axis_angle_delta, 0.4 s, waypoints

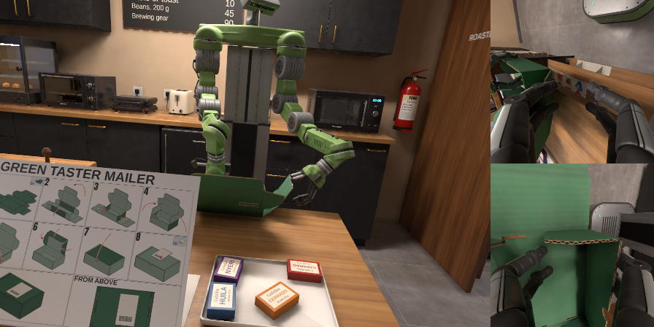R 524 -63 807, -24 -1 -97, -97 0 24, 75, tips 19 -45 146, 18 46 146, -18 46 146, -18 -40 146. L 502 228 818, 7 -67 -74, -6 74 -67, 44, tips 19 30 147, 18 -30 146, -18 -29 147, -18 30 147. Base. Camera 1579 86 1243, -96 -4 -28, -6 100 8

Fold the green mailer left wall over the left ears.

right position: -0.6 -0.1 -1.1; rotation: 0.14 0.99 -0.09 2.5; gripper: 7.6; thumb: 0.0 -0.1 0.1; index: 0.0 -0.1 0.0; middle: 0.0 -0.1 0.0; ring: 0.0 -0.3 0.0
left position: 1.8 -5.3 5.0; rotation: -0.16 0.02 -0.99 9.5; gripper: 4.4; thumb: 0.0 0.0 0.0; index: 0.0 0.0 0.0; middle: 0.0 0.0 0.0; ring: 0.0 0.0 0.0
